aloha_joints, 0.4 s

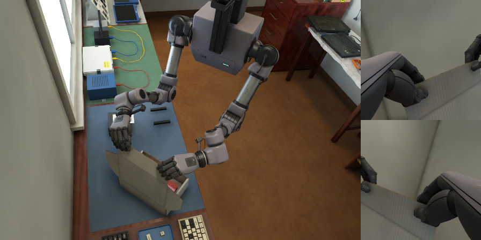R joints 26 -5 104 37 -54 -13, 668 -107 1083, 53 57 -63, 70 13 70, 0, tips 17 44 123, 22 60 127, 5 52 125, -11 49 122, -29 50 110. L joints 31 -6 95 47 -58 -22, 683 60 1082, 43 -64 -64, -66 25 -70, 0, tips 16 -43 123, 21 -59 127, 5 -53 124, -11 -50 122, -29 -51 109. Torso joints 461. Base. Camera 1163 325 1989, -61 -27 -75, -48 88 7
[0.547, -0.109, 1.666, 0.813, -1.005, -0.376, 0.00, 0.016, -0.043, 0.123, 0.021, -0.059, 0.127, 0.005, -0.053, 0.124, -0.011, -0.050, 0.122, -0.029, -0.051, 0.109, 0.448, -0.087, 1.815, 0.653, -0.946, -0.226, 0.00, 0.017, 0.044, 0.123, 0.022, 0.060, 0.127, 0.005, 0.052, 0.125, -0.011, 0.049, 0.122, -0.029, 0.050, 0.110, 0.461, 0.000, 0.000, 0.000]

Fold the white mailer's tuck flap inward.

[0.420, -0.070, 1.675, 1.065, -0.832, -0.643, 0.00, 0.016, -0.056, 0.118, 0.019, -0.040, 0.119, 0.005, -0.046, 0.122, -0.011, -0.047, 0.121, -0.029, -0.051, 0.109, 0.314, -0.056, 1.818, 0.898, -0.729, -0.501, 0.00, 0.016, 0.055, 0.118, 0.020, 0.042, 0.120, 0.005, 0.045, 0.122, -0.011, 0.046, 0.120, -0.028, 0.050, 0.110, 0.460, 0.000, 0.000, 0.000]
